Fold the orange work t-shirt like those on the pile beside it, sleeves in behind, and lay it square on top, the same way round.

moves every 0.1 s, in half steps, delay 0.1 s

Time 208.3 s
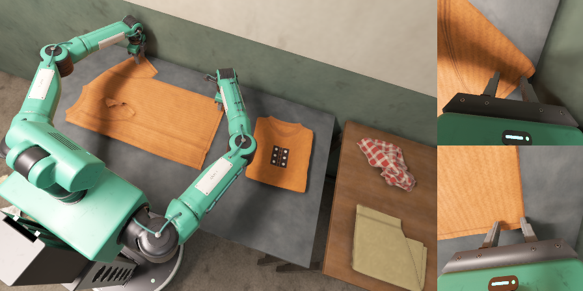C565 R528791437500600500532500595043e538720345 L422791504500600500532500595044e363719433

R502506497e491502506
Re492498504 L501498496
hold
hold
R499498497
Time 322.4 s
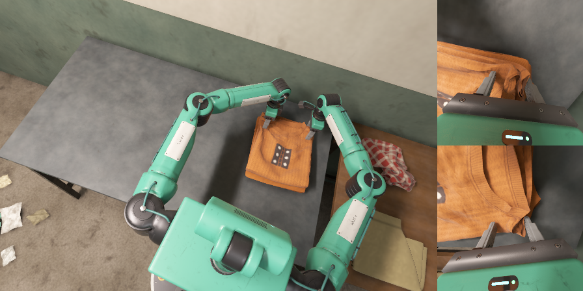C565 R630782399497599489525511596072e642714312 L580781413497599489525511596072e498711381

R499496504514500497508 L499496504513500494508e492490504
R499496502514500497500e513496492 L499498502512500496500
R502498501512500496500 L499496502512500496500
R499496502508500498500
R497500498503500499500 L498500499503500499500
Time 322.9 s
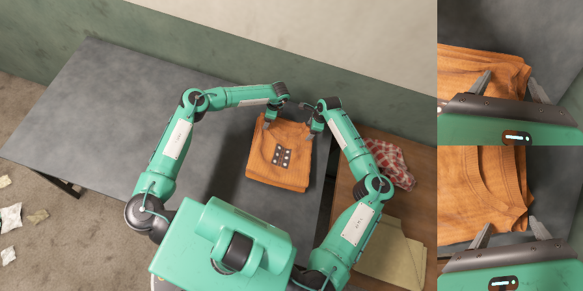C565 R630781400500600500526500597080e646713309 L581780414500600500526500597080e495708382

hold
hold
R500500500501500498497 L499500502500500500497
R502504504503500499500 L499504504503500499490
R502504511506500499495 L501504510506500499500
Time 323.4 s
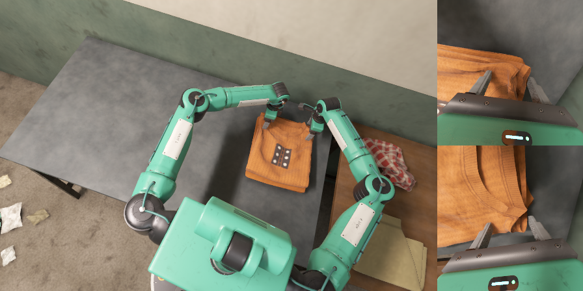C565 R630782401500600501525499597077e646714309 L581781415500600501526499597070e495708382

R503500517508502498487 L503502517508500498493
R502498518509500497500 L504500519509500497500
R504500519509500497492 L504500519509500497492
R504500519509500497500 L503500521508500498500
R505500521509500497491 L504500519508500498493
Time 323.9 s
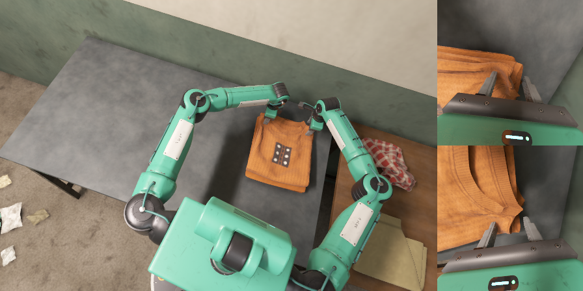C565 R632783406503600509526490596056e645714310 L583782421502600509526491596055e496708381

R505500521509500497500 L503500521511500498500
R504500519508500498492 L503500521511500498492
R504498519510500499500 L504500519509500497500
R504500519509500497494 L505500518509500497493
R503500517507500497500 L503498517507500497500
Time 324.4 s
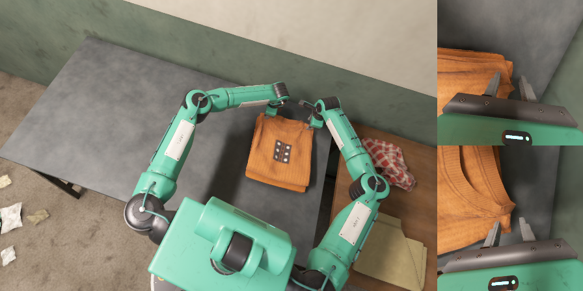C565 R634783412505598518525482595034e644715311 L584783426504598518525482595033e497708381

R501498513506500499500 L502496516506500499500
R502496508
L500498500
hold
hold
hold
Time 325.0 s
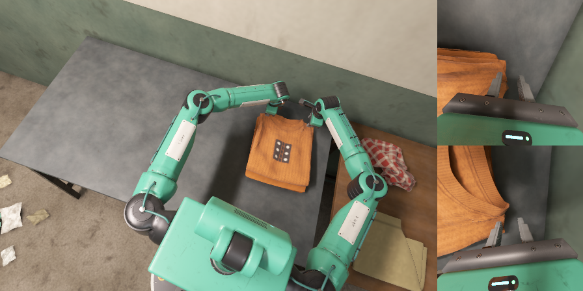C565 R634783414505598520525479595034e643716311 L585782429505598520525480595033e498708381

R498488499501500498503 L499490502501500498503
R499478502501500498516 L501478503501500498517
R498462499500500500500 L498462499498500499500
R496450492496500502520e495474504 L497452491494500501519
R495436479492500502500e500464500 L495438479492500502500
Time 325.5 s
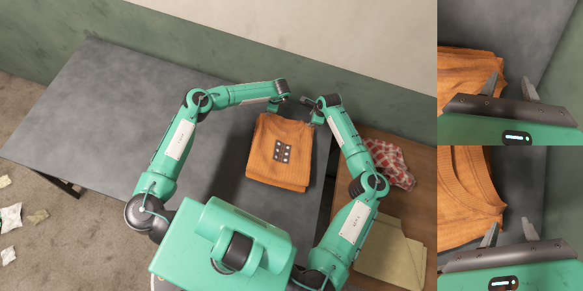C565 R634776414505598519525480595070e643712311 L585775429505598518525481595070e498705381

R493430467489500502520e506464499 L495428468489500502520
R492422451486500503500 L492422454488500504500
R492418440485500504520 L492420440488500504520
R491420427485500504500 L490422428487498506500
R489422420488500504500 L489422420485498504500
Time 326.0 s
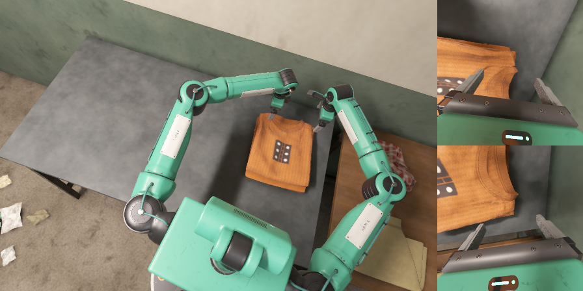C565 R632756401502600507526493596110e650701305 L583755415502600507525492596109e494694381

R489426416489500502500e534464460 L489426416488500504500
R490426414491500503500e533462457 L490426414492500502500
R490428414493500503500e535466449 L492428415494500501500
R490430414 L491432417
R491434420 L491436420
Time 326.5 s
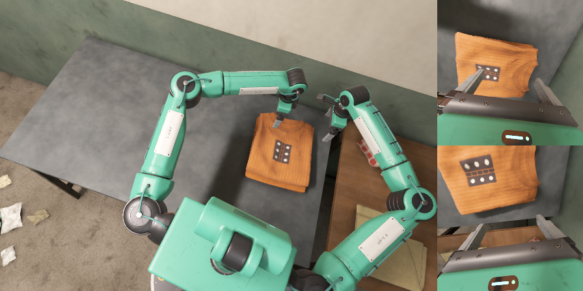C565 R630736378501600501526499597110e661691290 L581736392500600501525499597109e488682380

R492442430 L491442427
R491452441 L492452440
R492460451 L492462454
R495472465 L493472467
R494482477 L496484478
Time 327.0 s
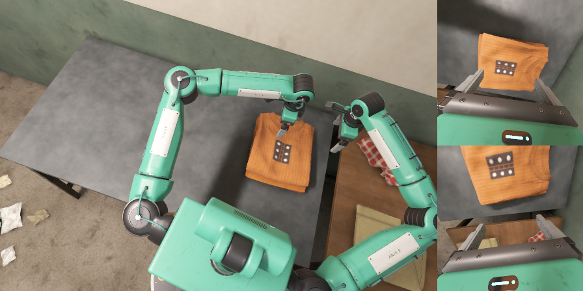C565 R629724363500600501526499597110e666687279 L579724377500600501525499597109e486675379

R496492488 L496492488
hold
R496498499
hold
hold
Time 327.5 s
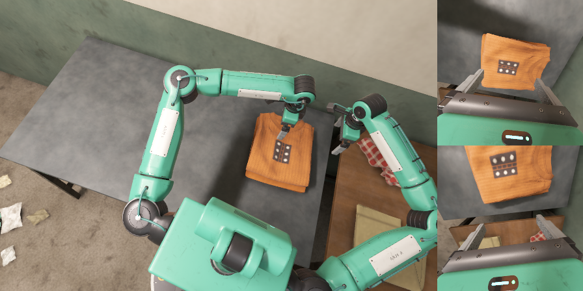C565 R628723362500600500526500597110e666687279 L579723376500600500525500597109e486675379

hold
R498498499
hold
hold
hold
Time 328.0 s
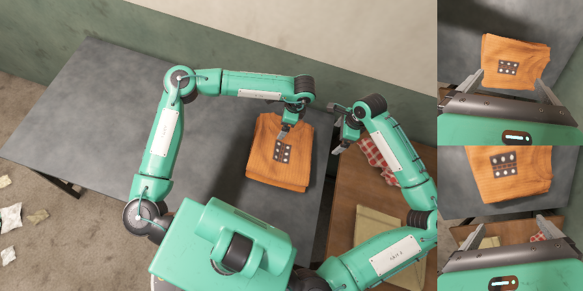C565 R628723362500600500526500597110e666687279 L579723376500600500525500597109e486675379

hold
hold
hold
hold
hold
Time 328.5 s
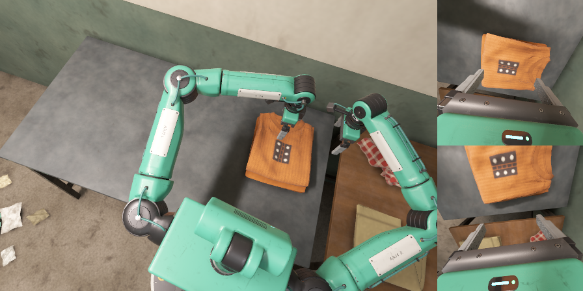C565 R628723362500600500526500597110e666687279 L579723376500600500525500597109e486675379

done
